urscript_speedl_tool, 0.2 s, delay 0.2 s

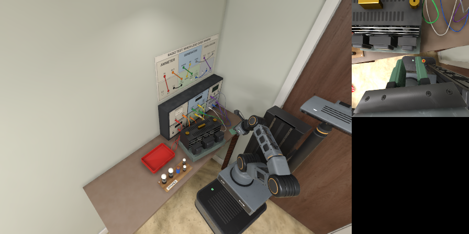R 383 822 759, -40 81 42, 72 0 70, 25. Base. Camera 1039, 1 68 73, 100 -1 0

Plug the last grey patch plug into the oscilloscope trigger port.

speedl(in_tool([-0.060, 0.000, 0.083, 0.00, 0.00, 0.00]), a=5)
rq_move(188)
set_base([0.000, 0.000, 0.00])
